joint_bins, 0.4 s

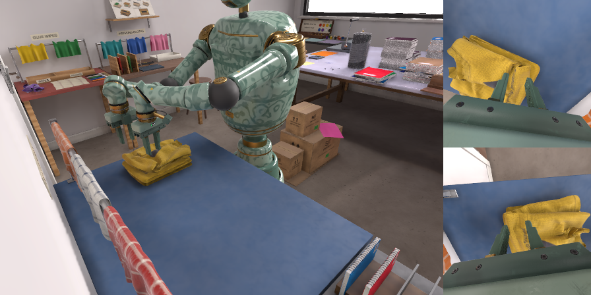R joints 58 -1 -27 66 143 144 45, 580 -114 894, 1 -1 -100, -97 -23 -1, 34. L joints 84 12 -88 75 110 -103 24, 529 36 895, 1 -1 -100, 94 33 0, 34. Torso joints 323. Base. Camera 784 888 1376, -48 -73 -50, -82 57 -4

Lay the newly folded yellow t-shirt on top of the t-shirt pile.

104 156 99 198 124 177 138 79 126 126 128 122 126 130 124 70 128 128 128 128
